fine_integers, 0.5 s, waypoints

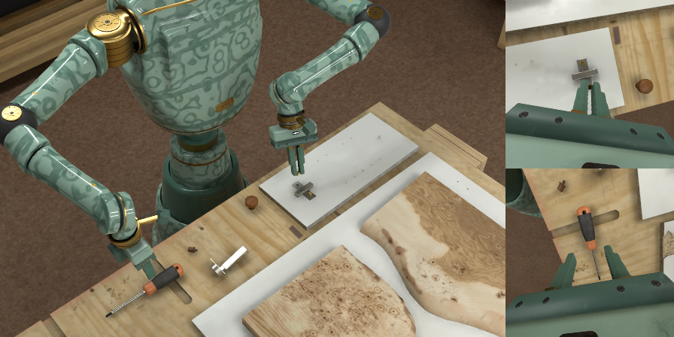R 425 -450 1008, 2 17 -99, 100 -6 1, 50. L 416 18 974, 40 -18 -90, -42 -91 -1, 8. Base. Camera 1263 -820 2274, -52 43 -74, 64 76 -1
42468,-44975,100770,-22039,-20693,-1977,4978,41600,1803,97423,29109,-6377,6642,775,0,0,0

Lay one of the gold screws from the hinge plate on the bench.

38453,-45626,103555,-25943,-15300,-3744,4978,40615,-8649,97847,26713,-9386,7882,40,6,-17,0
